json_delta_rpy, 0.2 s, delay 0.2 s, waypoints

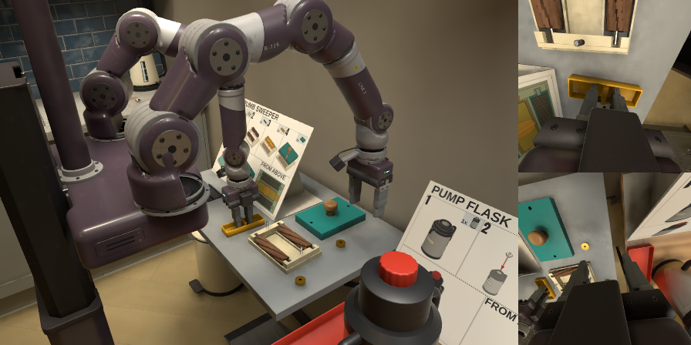R 510 -227 164, 1 0 -100, 2 -100 0, 64. L 331 71 21, 1 0 -100, -100 7 -1, 26. Base. Camera -107 -775 673, 45 76 -46, 85 -53 -5

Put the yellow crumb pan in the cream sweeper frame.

{"right": {"position": {"x": 0.0, "y": -0.3, "z": 0.0}}, "left": {"position": {"x": 0.0, "y": 0.0, "z": 2.0}, "grip": 0.00}, "base": {"forward": 0.6, "left": 0.0, "turn_left": 0.0}}
